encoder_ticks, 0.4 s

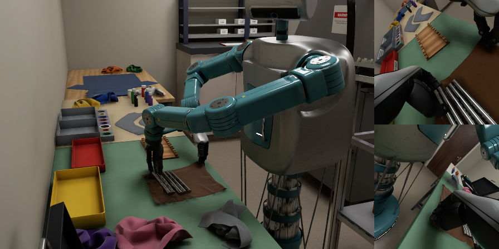R joints 56 62 -88 128 72 -38 -28, 288 -135 21, 1 6 -100, 5 100 6, 0, tips 11 53 119, 21 45 122, 3 57 126. L joints 75 -3 -88 58 77 -64 -22, 476 -79 27, -4 30 -95, -13 94 30, 46, tips 15 -17 124, 21 -77 125, 4 -78 126. Torso joints 342. Base. Camera 712 1114 589, -27 -91 -31, -96 28 0
2684,2752,1041,3499,2866,1616,1733,0,11,53,119,21,45,122,3,57,126,2896,2009,1049,2709,2928,1323,1798,46,15,-17,124,21,-77,125,4,-78,126,342,0,0,2048

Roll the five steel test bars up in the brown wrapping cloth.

2684,2752,1041,3499,2866,1615,1733,0,18,68,110,20,35,116,4,44,120,2895,2040,1049,2750,2924,1319,1809,45,15,-16,125,21,-78,125,4,-77,126,342,0,0,2048
